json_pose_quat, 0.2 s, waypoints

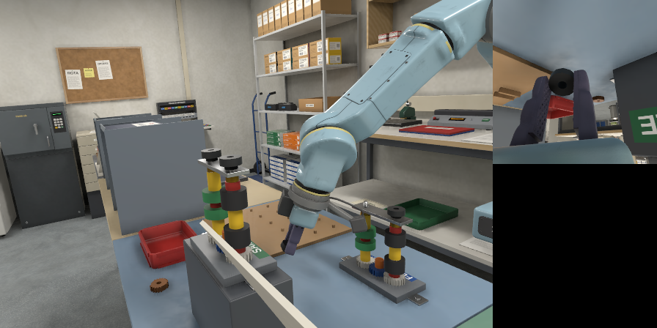R 688 -130 70, 25 -24 -94, 53 84 -7, 25. Camera 981 324 344, -42 -88 -22, -89 45 -8
{"arm": {"position": [0.688, -0.130, 0.070], "rotation": [0.154, 0.268, 0.947, -0.082], "gripper": 0.025}}

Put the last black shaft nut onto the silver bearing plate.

{"arm": {"position": [0.661, -0.094, 0.120], "rotation": [0.041, -0.002, 0.999, -0.013], "gripper": 0.000}}
